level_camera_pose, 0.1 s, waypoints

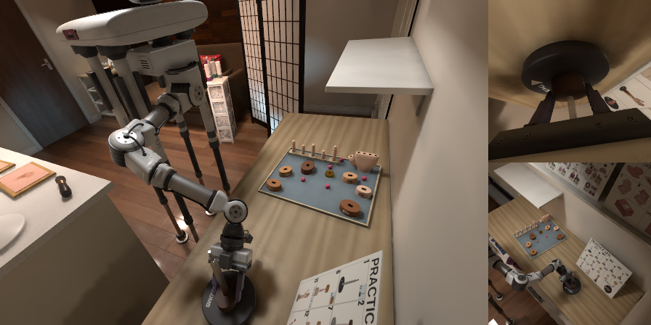R -136 638 272, -21 72 -66, 95 0 -31, 56. Base. Camera 680, -8 60 80, 99 14 0
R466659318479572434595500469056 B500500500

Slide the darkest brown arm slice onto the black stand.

R466660318479572434595500469067 B501500500
